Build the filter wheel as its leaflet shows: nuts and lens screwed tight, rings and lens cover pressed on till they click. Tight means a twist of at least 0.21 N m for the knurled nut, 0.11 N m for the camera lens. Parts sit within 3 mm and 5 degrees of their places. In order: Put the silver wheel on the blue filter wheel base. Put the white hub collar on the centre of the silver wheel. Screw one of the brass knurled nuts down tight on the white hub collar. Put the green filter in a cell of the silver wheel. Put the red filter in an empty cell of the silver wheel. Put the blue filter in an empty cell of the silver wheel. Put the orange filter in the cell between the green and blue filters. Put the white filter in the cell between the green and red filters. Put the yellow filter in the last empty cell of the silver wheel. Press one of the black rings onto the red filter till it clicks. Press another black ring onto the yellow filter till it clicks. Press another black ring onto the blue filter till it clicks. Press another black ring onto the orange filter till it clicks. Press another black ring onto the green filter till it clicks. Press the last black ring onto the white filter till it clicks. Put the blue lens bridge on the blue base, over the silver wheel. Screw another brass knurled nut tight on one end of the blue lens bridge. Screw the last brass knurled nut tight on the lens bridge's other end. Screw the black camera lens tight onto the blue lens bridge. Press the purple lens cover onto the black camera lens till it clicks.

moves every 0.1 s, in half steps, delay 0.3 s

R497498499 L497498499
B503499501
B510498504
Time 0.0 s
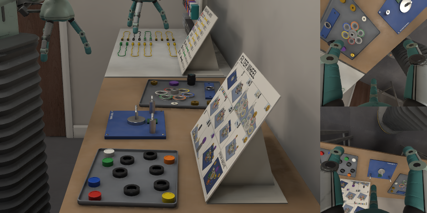C519 R428573580500600500532500595142t500418647i571541647m429541647e389532524 L486569667500600500468500405142t500582647i571459647m429459647e446518725

B519496508
B529494512
L505502497 B538492516
B544491518
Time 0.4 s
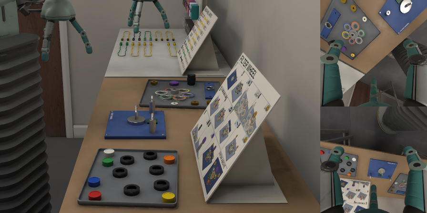C519 R431572579500600500531500595142t500418647i571541647m429541647e394532523 L488569667500600500469500405142t500582647i571459647m429459647e449518723

B548491520
B550491521
B549491521
B545491519
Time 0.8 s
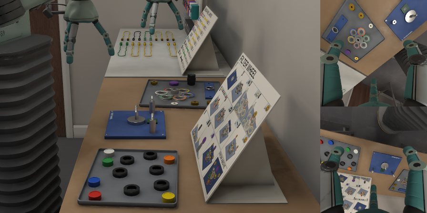C519 R454573574500600500526500597142t500418647i571541647m429541647e415532517 L506570665500600500474500403142t500582647i571459647m429459647e460518720

B541492517
B534493514
B526495511
B515497506
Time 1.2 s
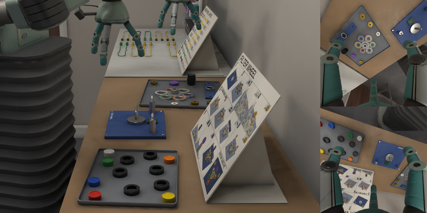C519 R472573572500600500521500598142t500418647i571541647m429541647e439532512 L519570665500600500479500402142t500582647i571459647m429459647e472518718

hold
hold
hold
R498498501
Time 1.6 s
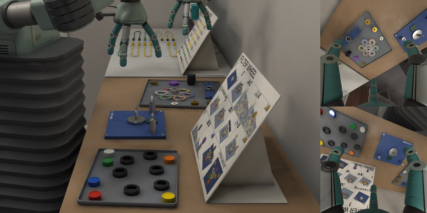C519 R480573570499600500519500598142t500418647i571541647m429541647e448532511 L526570665500600500481500402142t500582647i571459647m429459647e477518718

hold
hold
hold
hold
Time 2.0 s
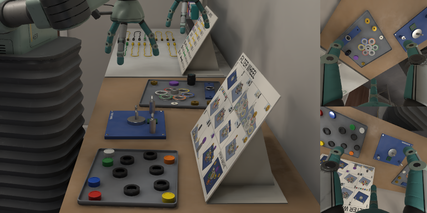C519 R479573571500600500519500598142t500418647i571541647m429541647e448532511 L524569665500600500481500402142t500582647i571459647m429459647e477518717

hold
R496498500 L494498501
R497510499e501514502 L497510499e505516491
R500530500e501532502 L499530498e505534491
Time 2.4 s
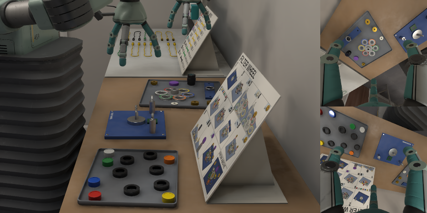C519 R479573571500600500519500598142t500418647i571541647m429541647e448532511 L525569665500600500481500402142t500582647i571459647m429459647e477518717

R499550498e501552502 L499550498e505554491
R499562498e503564501 L499562498e504564494
R497564499e503568501 L497564499e505566496
R496562500e503564501 L496560500e505564496
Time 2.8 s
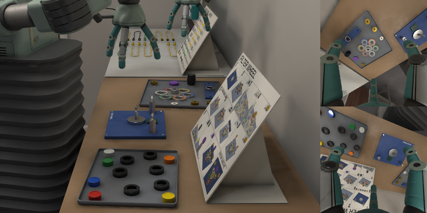C519 R480579571500600500519500598142t500418647i571541647m429541647e448536511 L525575665500600500481500402142t500582647i571459647m429459647e477522717

R496550502e502556504 L496550500e504556494
R496532502 L496532500e505540491
hold
R497500499 L497500499
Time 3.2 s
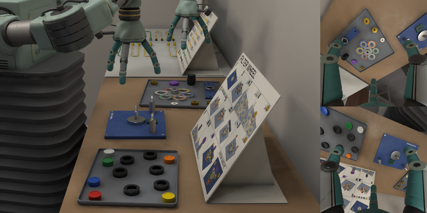C519 R479588571500600500519500598142t500418647i571541647m429541647e448547511 L525585665500600500481500402142t500582647i571459647m429459647e477533717

hold
hold
R497500499
hold
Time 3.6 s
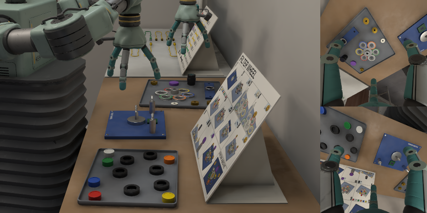C519 R479590571500600500519500598142t500418647i571541647m429541647e448549511 L525586665500600500481500402142t500582647i571459647m429459647e477535717

hold
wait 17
R494500487500504500500t500505500i496498500m504498500 L492504511t500495500i495503500m505503500
R489502472500508500500t500512500i490494500m510494500 L487516524t500488500i489506500m511506500
R483506448500516500500i490494500m510494500 L480534541t500488500i490506500m510506500
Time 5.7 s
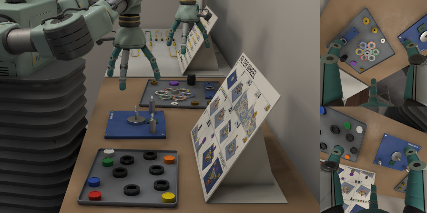C519 R480590571500600500519500598142t500418647i571541647m429541647e448549511 L525587665500600500481500402142t500582647i571459647m429459647e477535717

R476510429500522500500t500510499i491495499m509495499 L474552553t500490500i491505500m509505500
R473516409500528500500t500506500i491495500m509495500 L471574563t500494500i491506500m509506500
R468522393500530500500t500505500i490495500m510495500 L467592569t500495500i490506500m510506500
R466528385500534500500t500505500i490494500m510494500 L468604567t500495500i490506500m510506500
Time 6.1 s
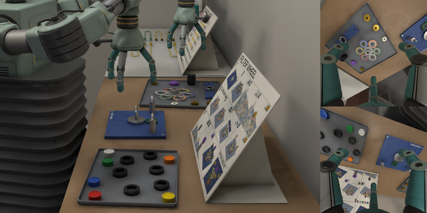C519 R478591564500600500526500597122t500431647i560534647m440534647e443550506 L523591671500600500481500402122t500569647i560465647m440465647e475538723

R463532384500534500500t500506500i490494500m510494500 L470610561t500494500i490505500m510505500
R464538386500536500500t500507500i490494500m510494500 L475606550t500493500i490505500m510505500
R466544390500534500500t500508500i490494500m510494500 L480598536t500492500i490506500m510506500
R472548402498532501500t500509500i490494500m510494500 L488578521t500491500i490506500m510506500
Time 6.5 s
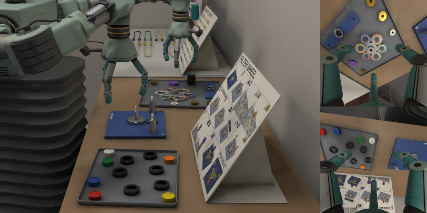C519 R472596544500600501545500589097t500439647i547527647m453527647e429554493 L518610683500600500481500402097t500561647i547473647m453473647e470548734

R476550418498528501500t500509500i490494500m510494500 L492558511t500491500i490506500m510506500
R483546442497524499500t500509500i489494500m511494500 L496534506t500491500i489506500m511506500
R487540464499518498500t500509500i489494500m511494500 Lt500491500i489506500m511506500
R492526484t500512500i489494500m511494500 L498504501t500488500i489506500m511506500
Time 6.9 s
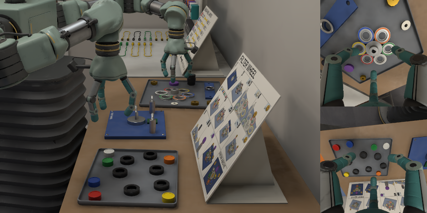C519 R467603530500600500559500581076t500448647i537521647m463521647e415560485 L516623686500600500481500402076t500552647i537479647m463479647e468556738

Rt500512500i495497500m505497500 Lt500488500i495503500m505503500
Rt500512500i495497500m505497500 Lt500487500i496503500m504503500
R498498501t500512500 Li499501499m501501499
Rt500504499i493496498m507496498 Lt500491497i487508495m513508495
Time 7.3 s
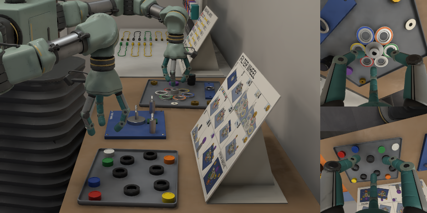C519 R466609525500600500565500576048t500463647i525515647m475515647e410563484 L516625687500600500481500402048t500537647i525485647m475485647e468557738

Rt500514495i480488491m520488491 Lt500496500i499500500m501500500
Rt500504499i496498498m504498498 Lt500492498i492505497m508505497
Rt500512497i489494495m511494495 Lt500484495i484509492m516509492
R496496502t500497503i511507505m489507505 L496494500t500500501i504498501m496498501
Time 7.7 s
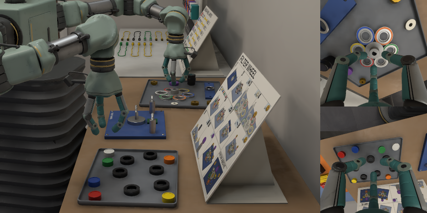C519 R466609525500600500565500576021t500475644i514508643m486508643e410563484 L516625687500600500481500402032t500528646i519489645m481489645e468557738

Rt500496502 Lt500505502
Ri511506504m489506504
L498496501
hold
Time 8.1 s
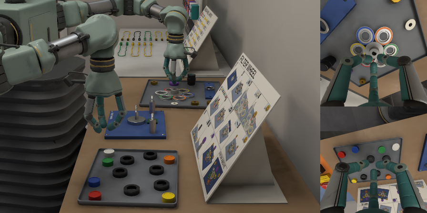C519 R466609525500600500565500576028t500476646i518511645m482511645e410563484 L516625687500600500481500402026t500523646i517490644m483490644e468557738

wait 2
L498500501500498500500
L498504501500496500500
L500510500500494500500
R498496501 L500512500500492500500
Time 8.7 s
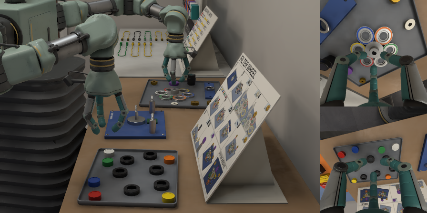C519 R466609525500600500565500576037t500473646i523513647m477513647e410563484 L516624687500600500481500402037t500527647i523487646m477487646e468557738

L500512500500490500500
L500512500
L500512500499494498500
L498514501
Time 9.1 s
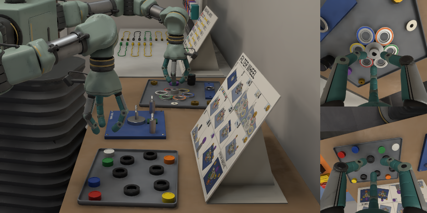C519 R466609525500600500565500576037t500473646i523513647m477513647e410563484 L516626687500600500484500401037t500527647i523487646m477487646e468558738

L498512501
L498512501
L498512501
L498514501
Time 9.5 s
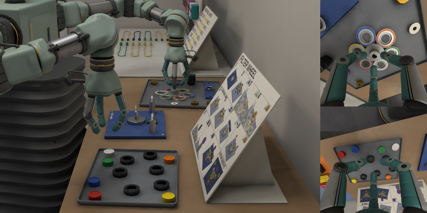C519 R466609525500600500565500576037t500473646i523513647m477513647e410563484 L516629687500600500488500401037t500527647i523487646m477487646e468560738

L497514499
L497512499
L497512499
L498512501
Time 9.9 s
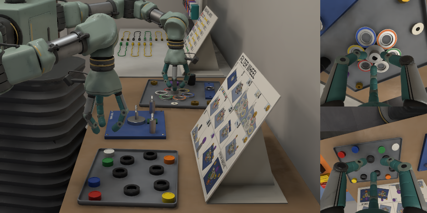C519 R466609525500600500565500576037t500473646i523513647m477513647e410563484 L516632687500600500488500401037t500527647i523487646m477487646e468561738

L498512501
L498512501
L498512501
L498512501
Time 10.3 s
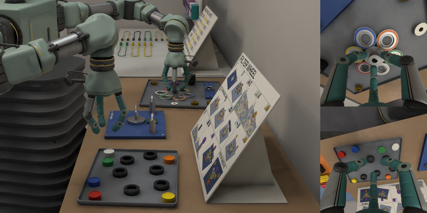C519 R466609525500600500565500576037t500473646i523513647m477513647e410563484 L516634687500600500488500401037t500527647i523487646m477487646e468562738

L498498501
hold
hold
Lm499499501
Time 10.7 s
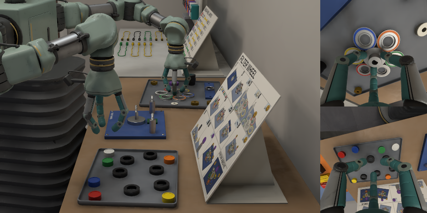C519 R466609525500600500565500576037t500473646i523513647m477513647e410563484 L516635687501600500488500401037t500527646i523487646m477487646e468563737

Li501499501
hold
hold
L498496501
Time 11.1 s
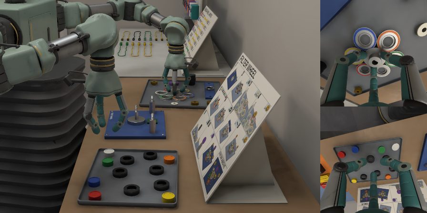C519 R466609525500600500565500576037t500473646i523513647m477513647e410563484 L516635687500600500488500401038t500527646i523486647m477486647e468563737

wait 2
Lt500496500i496502500m504502500
Lt500495500i495503500m505503500
Lt500495500
Lt500501500i495503500m505503500
Lt500501500i495503500m501500500
Li495503499
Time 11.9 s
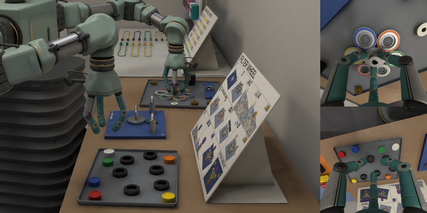C519 R466609525500600500565500576037t500473646i523513647m477513647e410563484 L516635687500600500488500401031t500524647i520488647m479488647e468563738

L498498501i495503499m500500499
Lt500492497i491505495m511507495
L497496499t500486494i485509491m519511491
L496486500t500485494i484509491m519511491
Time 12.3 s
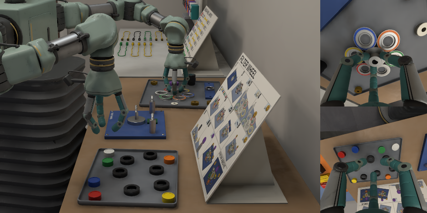C519 R466609525500600500565500576037t500473646i523513647m477513647e410563484 L517635687500600500488500401028t500525647i515491647m480488647e468562738

L497474499500502500500t500484493i482510489m520512489
L495456494500510500500t500482492i480511487m521514487
L490444485500522500500t500480491i478513485m524516485
L482436462500538500500t500478490i476514484m526517483
L473434440500550500500t500478489
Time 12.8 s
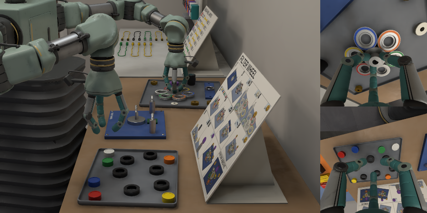C519 R466609525500600500565500576037t500473646i523513647m477513647e410563484 L516632687500600500487500401025t500524646i514492646m482489647e468561738

L462438414500562500500
L456442397500570500500
L451452386500576500500
L448458381500578500500
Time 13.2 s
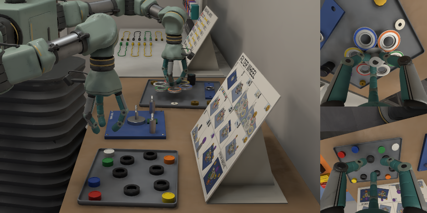C519 R466609525500600500565500576037t500473646i523513647m477513647e410563484 L513622678500600500462500407024t500523646i514492646m483489646e470555735

L446464380500578500500
L445468378501578502500
L445474378500578500500
L445478378500578500500m525518483
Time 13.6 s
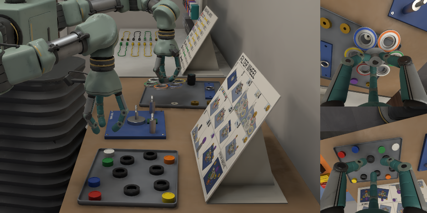C519 R466609525500600500565500576037t500473646i523513647m477513647e410563484 L504615659500600500426500433024t500523646i514492646m483489646e477550724

L447482377498578501500
L445484378498578501500
L445488378498578501500
L446492380500576500500
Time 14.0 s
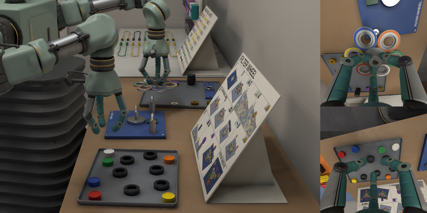C519 R466609525500600500565500576037t500473646i523513647m477513647e410563484 L494612636500600501403500477024t500523646i514492645m482489646e484545708

L450498389500570500500
L454504402500562500500
L466510425498550501500
L475514450498538501500
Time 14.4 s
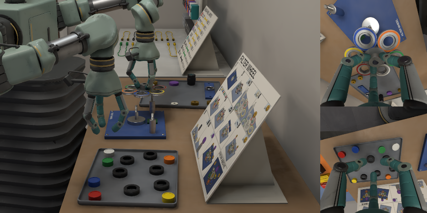C519 R466609525500600500565500576037t500473646i523513647m477513647e410563484 L487611619500600501401500515024t500523646i514492645m482489646e489543688

L485510474498522501500i478514485m525519483
hold
hold
hold
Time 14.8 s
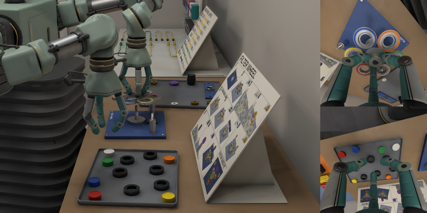C519 R466609525500600500565500576037t500473646i523513647m477513647e410563484 L482614608500600500408500540024t500523646i514492645m482489646e489543677

hold
hold
hold
L498496505
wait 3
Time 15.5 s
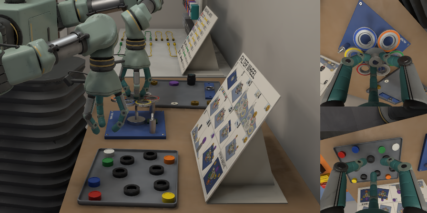C519 R466609525500600500565500576037t500473646i523513647m477513647e410563484 L481614607500600500408500540024t500523646i514492645m482489646e489543677

hold
L500498500502500499500
L501502497504500500500
L502504495506500499500
L502508495
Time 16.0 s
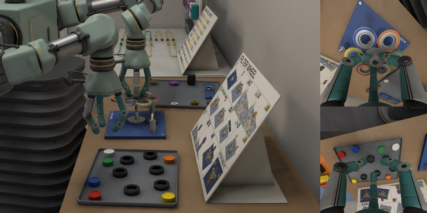C519 R466609525500600500565500576037t500473646i523513647m477513647e410563484 L482614608500600500408500540024t500523646i514492645m482489646e489543677

L499510498
L499510503
L497510504i479514486m525520482
L499510503
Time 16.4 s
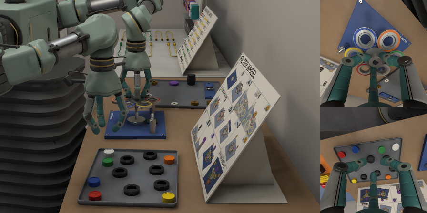C519 R466609525500600500565500576037t500473646i523513647m477513647e410563484 L482616607500600503408499540024t500523646i514492645m482489646e489544674

L499510503
L498510501
L496510502
L496510502
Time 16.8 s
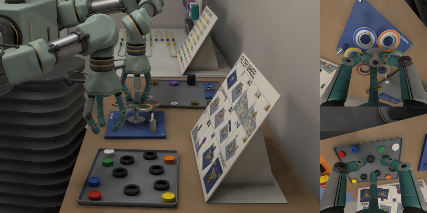C519 R466609525500600500565500576037t500473646i523513647m477513647e410563484 L482618607500600503408499540024t500523646i514492646m482490646e490545674

L497510504
L499510503
L499510503
L499512503
